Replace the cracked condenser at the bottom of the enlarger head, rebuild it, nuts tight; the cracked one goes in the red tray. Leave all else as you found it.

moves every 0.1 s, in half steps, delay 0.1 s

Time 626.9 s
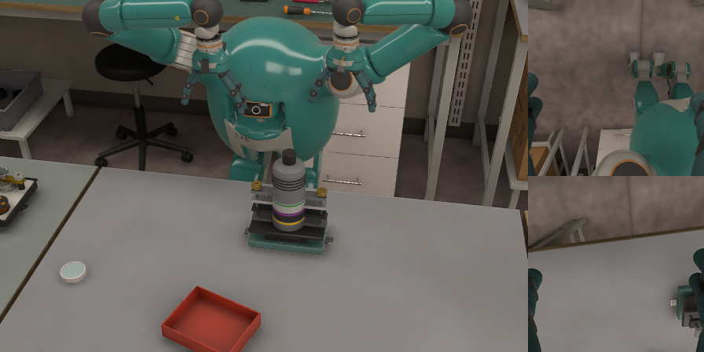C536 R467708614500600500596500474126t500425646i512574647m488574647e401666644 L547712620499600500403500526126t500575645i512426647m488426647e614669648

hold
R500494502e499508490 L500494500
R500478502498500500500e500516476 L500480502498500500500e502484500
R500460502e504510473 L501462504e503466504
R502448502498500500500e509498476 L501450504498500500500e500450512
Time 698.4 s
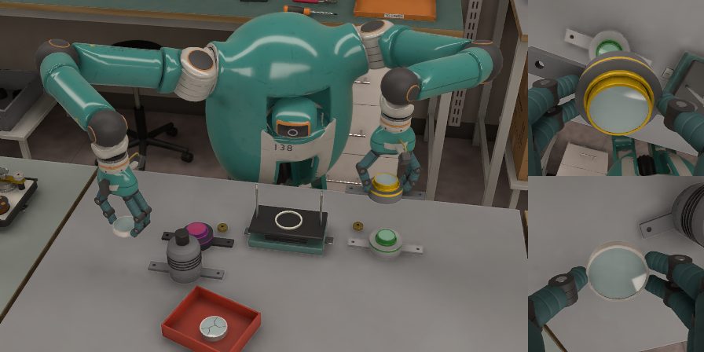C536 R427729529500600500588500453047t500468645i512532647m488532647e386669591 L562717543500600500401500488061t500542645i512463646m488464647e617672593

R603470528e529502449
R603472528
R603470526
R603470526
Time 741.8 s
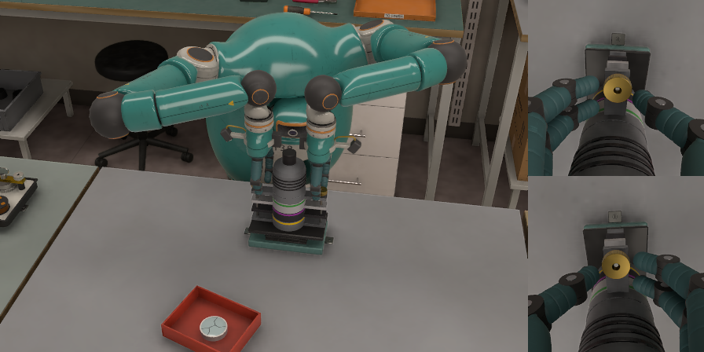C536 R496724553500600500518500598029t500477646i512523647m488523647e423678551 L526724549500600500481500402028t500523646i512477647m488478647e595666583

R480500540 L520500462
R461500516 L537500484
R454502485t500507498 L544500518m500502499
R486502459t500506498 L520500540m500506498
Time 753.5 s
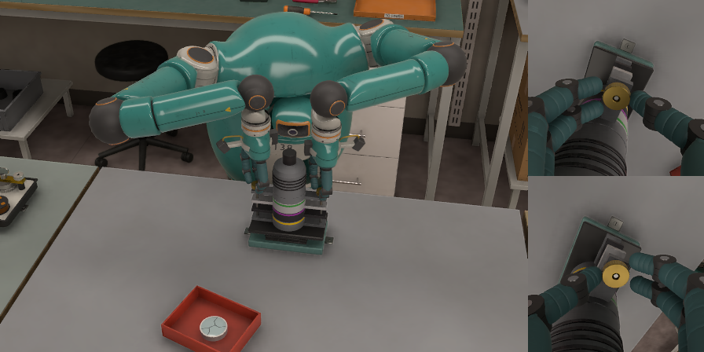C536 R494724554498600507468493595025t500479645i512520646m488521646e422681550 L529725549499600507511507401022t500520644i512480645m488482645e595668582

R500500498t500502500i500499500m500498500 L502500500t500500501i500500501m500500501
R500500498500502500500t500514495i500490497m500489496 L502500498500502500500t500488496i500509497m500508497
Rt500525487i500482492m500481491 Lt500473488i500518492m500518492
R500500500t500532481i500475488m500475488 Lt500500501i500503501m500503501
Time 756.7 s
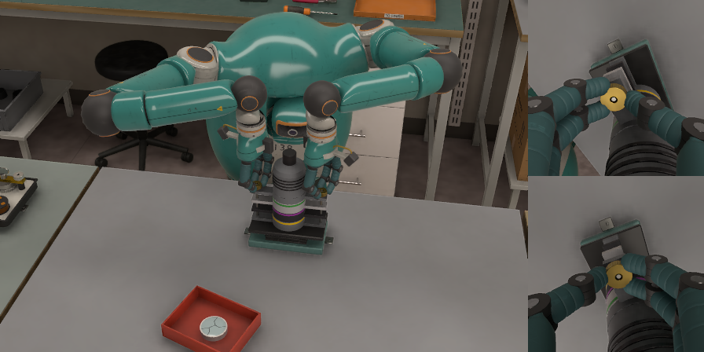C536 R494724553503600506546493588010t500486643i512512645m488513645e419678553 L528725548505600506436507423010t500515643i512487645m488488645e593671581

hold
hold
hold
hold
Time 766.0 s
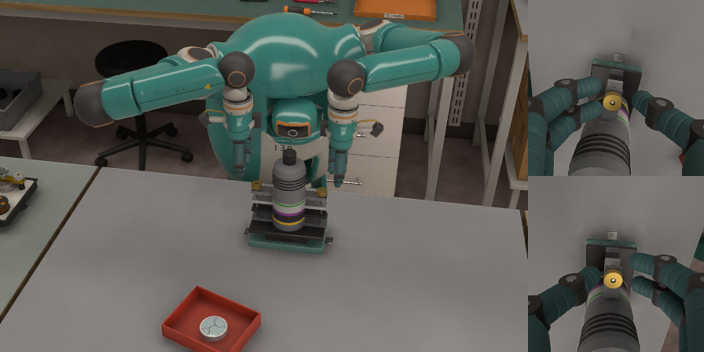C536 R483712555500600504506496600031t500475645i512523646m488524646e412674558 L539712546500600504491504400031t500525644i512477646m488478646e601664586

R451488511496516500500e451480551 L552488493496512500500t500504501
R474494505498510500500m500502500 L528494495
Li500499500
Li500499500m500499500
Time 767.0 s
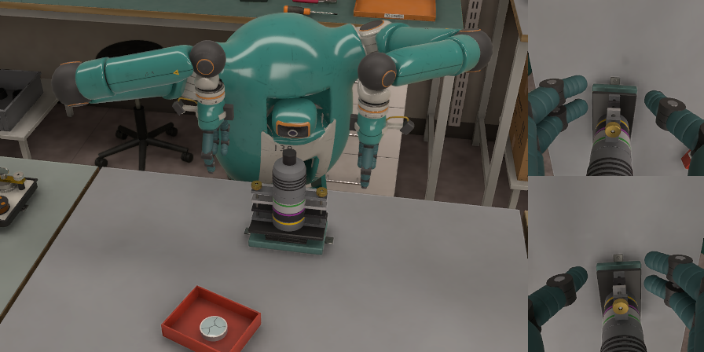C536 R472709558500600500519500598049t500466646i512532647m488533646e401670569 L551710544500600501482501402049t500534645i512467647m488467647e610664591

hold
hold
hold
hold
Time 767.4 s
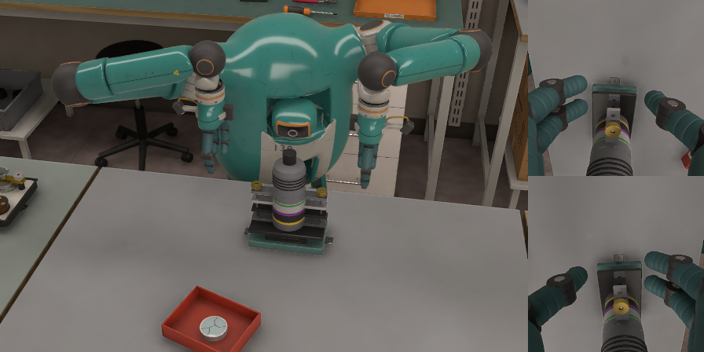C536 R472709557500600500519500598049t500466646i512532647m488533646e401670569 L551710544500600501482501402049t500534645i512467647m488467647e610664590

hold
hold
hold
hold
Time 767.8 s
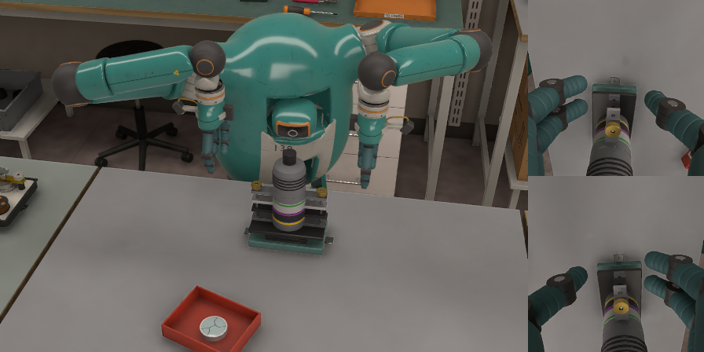C536 R472709557500600500519500598049t500466646i512532647m488533646e401670569 L551710544500600501482501402049t500534645i512467647m488467647e610664590

done
